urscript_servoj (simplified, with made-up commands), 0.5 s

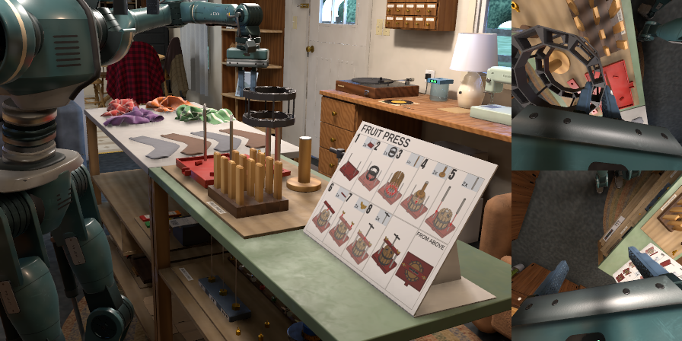R joints -24 135 52 99 -46 99 -138, 382 -249 520, 0 0 -100, 0 100 0, 110. L joints 124 75 -122 109 -82 89 -53, 400 389 294, -1 0 -100, -99 -11 1, 19. Torso joints 488. Base. Camera 797 -1127 519, -23 93 -28, 97 24 1
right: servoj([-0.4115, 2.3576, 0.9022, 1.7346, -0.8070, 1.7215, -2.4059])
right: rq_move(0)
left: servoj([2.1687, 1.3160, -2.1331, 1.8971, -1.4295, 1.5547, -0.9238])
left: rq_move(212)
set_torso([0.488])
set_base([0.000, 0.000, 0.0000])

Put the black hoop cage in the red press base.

right: servoj([-0.4107, 2.3559, 0.9015, 1.7364, -0.8086, 1.7211, -2.4060])
left: servoj([2.3245, 1.7188, -1.9488, 2.1128, -1.4725, 1.9407, -0.8362])
left: rq_move(255)
